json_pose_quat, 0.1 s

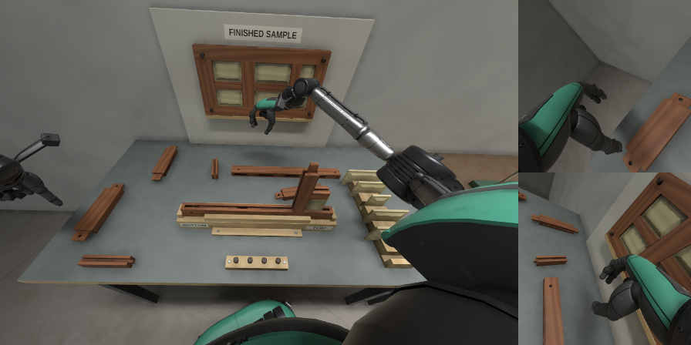R 638 -284 973, 15 10 -98, 85 49 18, 42, tips 15 18 125, 23 75 125, 6 75 125, -10 40 66, -22 39 60. L 619 385 909, 7 2 -100, -71 -70 -6, 84, tips 15 3 124, 23 -96 125, 6 -96 125, -10 -40 66, -21 -39 60. Base. Head -24 41. Camera 119 -34 1325, 62 -31 -72, -40 -91 4
{"right": {"position": [0.638, -0.284, 0.973], "rotation": [0.041, 0.499, 0.862, 0.081], "gripper": 0.042, "thumb": [0.015, 0.018, 0.125], "index": [0.023, 0.075, 0.125], "middle": [0.006, 0.075, 0.125], "ring": [-0.010, 0.040, 0.066], "little": [-0.022, 0.039, 0.060]}, "left": {"position": [0.619, 0.385, 0.909], "rotation": [0.023, -0.921, 0.388, -0.027], "gripper": 0.084, "thumb": [0.015, 0.003, 0.124], "index": [0.023, -0.096, 0.125], "middle": [0.006, -0.096, 0.125], "ring": [-0.010, -0.040, 0.066], "little": [-0.021, -0.039, 0.060]}, "base": [0.000, 0.000, 0.000], "head": [-0.417, 0.716]}

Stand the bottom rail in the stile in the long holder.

{"right": {"rotation": [0.040, 0.499, 0.862, 0.082], "index": [0.023, 0.076, 0.126], "little": [-0.021, 0.039, 0.060]}, "left": {"position": [0.631, 0.358, 0.878], "rotation": [0.017, -0.949, 0.314, -0.020], "thumb": [0.015, 0.003, 0.125]}}
